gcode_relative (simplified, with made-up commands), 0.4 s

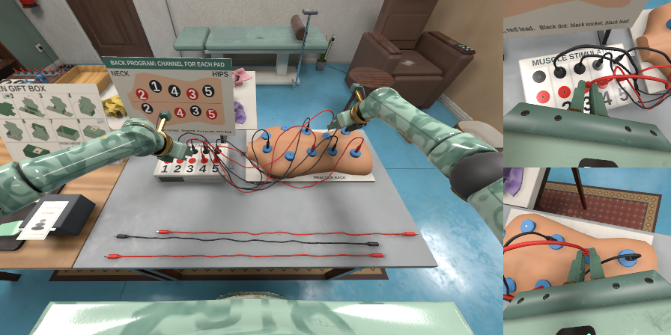R 694 -313 121, 51 25 -82, 44 -90 0, 11. L 567 225 110, 52 -23 -82, -41 -91 0, 10. Base. Head 0 53. Camera 131 0 594, 61 0 -80, 0 -100 0

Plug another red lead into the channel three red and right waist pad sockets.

T1 G91 G1 X-1.6 Y0.0 Z-4.1 A0.0 B0.0 C0.0 S0.0
T2 G91 G1 X-0.5 Y0.9 Z-3.7 A0.0 B0.0 C0.0 S0.0
